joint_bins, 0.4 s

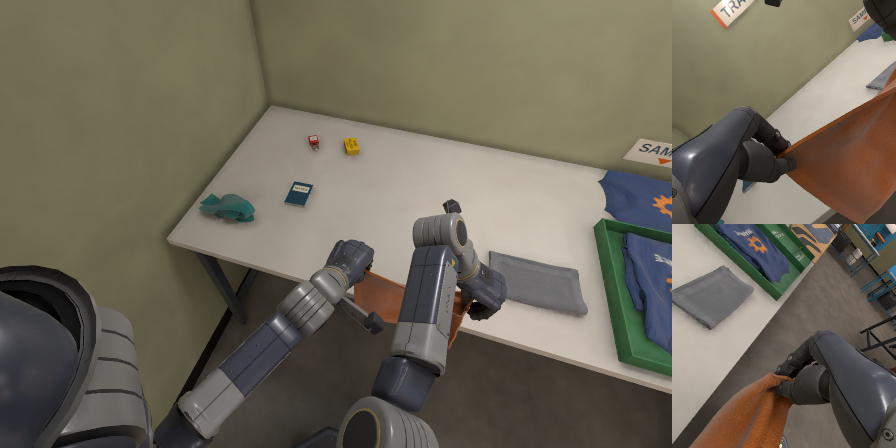R joints -65 42 69 77 -75 -90 83, 471 -148 240, 0 1 -100, 9 -100 -1, 0, tips 10 39 125, 22 50 126, 5 54 126, -12 47 122, -28 49 109. L joints -44 -12 20 105 164 35 -157, 470 80 244, 39 -9 -92, -90 19 -40, 0, tips 15 -37 126, 22 -51 126, 5 -51 126, -13 -47 121, -28 -49 110. Torso joints 819. Base. Head 18 52. Camera 104 24 873, 58 19 -79, 31 -95 0

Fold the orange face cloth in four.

128 128 128 127 128 129 129 1 128 128 128 128 128 128 128 128 128 128 128 128 128 128 128 127 128 129 127 127 127 129 0 128 128 128 128 128 128 128 128 128 128 128 128 128 128 128 100 128 128 128 128 128
